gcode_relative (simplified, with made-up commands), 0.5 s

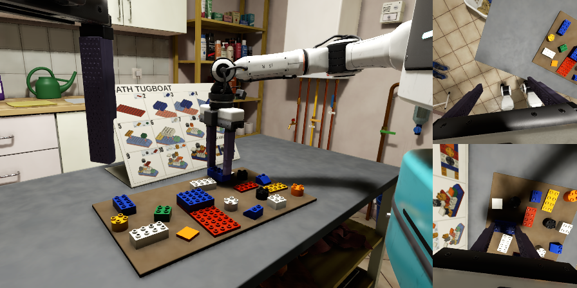R 453 -446 56, 0 0 -100, -85 52 0, 57. L 429 99 234, 0 0 -100, 0 -100 0, 128. Base. Camera 236 251 318, 30 -92 -26, -95 -32 3

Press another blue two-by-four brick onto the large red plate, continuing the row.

T1 G91 G1 X-11.3 Y62.3 Z36.0 A0.0 B0.1 C28.5 S46.6
